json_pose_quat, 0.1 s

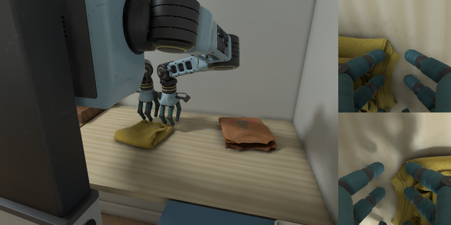R 509 -57 32, 9 -1 -100, -99 12 -9, 24, tips 18 -20 131, 19 20 131, -19 20 131, -19 -20 131. L 522 53 32, 9 -1 -100, 99 -11 9, 23, tips 18 20 131, 19 -20 131, -19 -20 131, -19 20 131. Base. Camera -397 -414 465, 86 35 -38, 37 -93 -2
{"right": {"position": [0.509, -0.057, 0.032], "rotation": [0.028, -0.664, 0.747, -0.034], "gripper": 0.024, "thumb": [0.018, -0.020, 0.131], "index": [0.019, 0.020, 0.131], "middle": [-0.019, 0.020, 0.131], "ring": [-0.019, -0.020, 0.131]}, "left": {"position": [0.522, 0.053, 0.032], "rotation": [0.034, 0.746, 0.665, 0.030], "gripper": 0.023, "thumb": [0.018, 0.020, 0.131], "index": [0.019, -0.020, 0.131], "middle": [-0.019, -0.020, 0.131], "ring": [-0.019, 0.020, 0.131]}, "base": [0.000, 0.000, 0.000]}

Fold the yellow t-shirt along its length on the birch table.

{"right": {"position": [0.510, -0.057, 0.035], "middle": [-0.019, 0.021, 0.131], "ring": [-0.019, -0.021, 0.131]}, "left": {"position": [0.523, 0.053, 0.034], "thumb": [0.018, 0.019, 0.131], "middle": [-0.019, -0.021, 0.131], "ring": [-0.019, 0.021, 0.131]}}
